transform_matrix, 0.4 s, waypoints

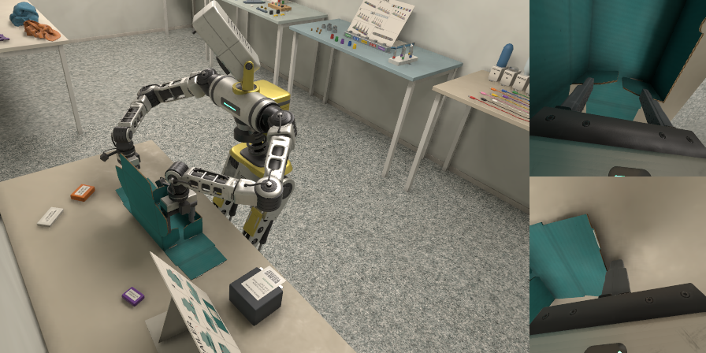R 433 -225 16, 0 12 -99, 1 -99 -12, 0. L 444 177 85, 2 0 -100, -100 0 -2, 79. Base. Camera 925 1091 1030, -55 -59 -58, -76 64 7
right matrix: 1.000 0.006 -0.004 0.433 0.006 -0.993 0.120 -0.225 -0.004 -0.120 -0.993 0.016; gripper: 0.000
left matrix: 0.002 -1.000 0.018 0.444 -1.000 -0.002 -0.004 0.177 0.004 -0.018 -1.000 0.085; gripper: 0.079
base: 0.000 0.000 0.000

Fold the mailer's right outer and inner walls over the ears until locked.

right matrix: 1.000 0.004 -0.008 0.434 0.006 -0.980 0.200 -0.207 -0.007 -0.200 -0.980 0.031
left matrix: 0.003 -1.000 0.000 0.442 -1.000 -0.003 -0.003 0.178 0.003 0.000 -1.000 0.073
